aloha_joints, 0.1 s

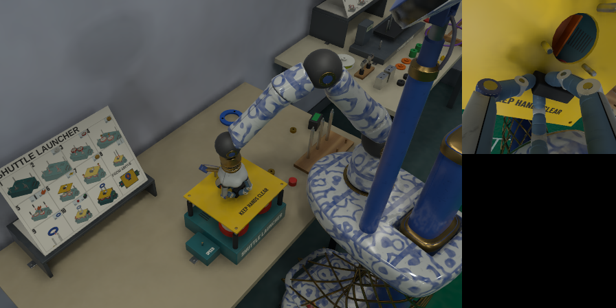R joints -60 33 -1 107 -12 47 148, 308 343 935, 8 -18 -98, 17 -97 19, 15, tips 0 -13 144, 15 9 146, -14 8 145. Torso joints 586. Base. Camera -418 936 2022, 56 -44 -70, -62 -78 0
[-1.048, 0.582, -0.009, 1.869, -0.217, 0.816, 2.587, 0.11, 0.000, -0.013, 0.144, 0.015, 0.009, 0.146, -0.014, 0.008, 0.145, 0.586, 0.000, 0.000, 0.000]

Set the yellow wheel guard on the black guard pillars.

[-1.055, 0.593, -0.013, 1.867, -0.221, 0.813, 2.595, 0.13, 0.000, 0.005, 0.134, -0.023, -0.006, 0.115, 0.023, -0.005, 0.116, 0.586, 0.000, 0.000, 0.000]
